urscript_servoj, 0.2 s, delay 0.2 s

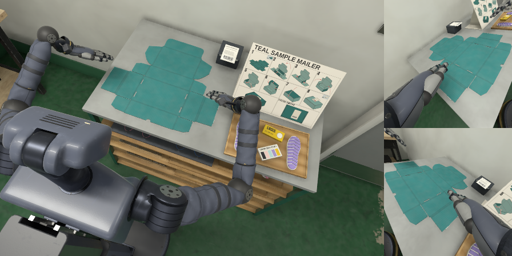R joints 40 42 -14 97 73 -94 5, 539 -269 952, -24 26 -94, 88 46 -10, 28, tips 56 104 74, 27 141 100, 4 154 102, -18 144 97, -39 121 88. L joints 40 44 -12 92 75 -95 -1, 543 303 952, -24 -25 -94, -88 47 10, 30, tips 56 -104 74, 27 -144 97, 4 -153 102, -18 -145 97, -39 -121 88. Torso joints 653. Base. Camera -39 -268 1856, 46 7 -88, 32 -94 10
servoj([0.6944, 0.7387, -0.2368, 1.6874, 1.2736, -1.6347, 0.0841]) # right
rq_move(180) # right
set_thumb([0.056, 0.104, 0.074]) # right
set_index([0.027, 0.141, 0.100]) # right
set_middle([0.004, 0.154, 0.102]) # right
set_ring([-0.018, 0.144, 0.097]) # right
set_little([-0.039, 0.121, 0.088]) # right
servoj([0.7046, 0.7710, -0.2068, 1.6010, 1.3097, -1.6526, -0.0187]) # left
rq_move(175) # left
set_thumb([0.056, -0.104, 0.074]) # left
set_index([0.027, -0.144, 0.097]) # left
set_middle([0.004, -0.153, 0.102]) # left
set_ring([-0.018, -0.145, 0.097]) # left
set_little([-0.039, -0.121, 0.088]) # left
set_torso([0.653])
set_base([0.000, 0.000, 0.0000])

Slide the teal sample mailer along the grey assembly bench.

servoj([0.8459, 0.6588, -0.4354, 1.4854, 1.0971, -1.5327, -0.3313]) # right
rq_move(179) # right
set_index([0.026, 0.144, 0.096]) # right
set_ring([-0.017, 0.145, 0.098]) # right
set_little([-0.040, 0.123, 0.085]) # right
servoj([0.8493, 0.6873, -0.3979, 1.4219, 1.1258, -1.5369, -0.4337]) # left
set_thumb([0.055, -0.103, 0.075]) # left
set_index([0.027, -0.144, 0.096]) # left
set_middle([0.005, -0.153, 0.102]) # left
set_ring([-0.017, -0.145, 0.098]) # left
set_little([-0.040, -0.123, 0.085]) # left
set_base([0.000, 0.000, -0.0004])
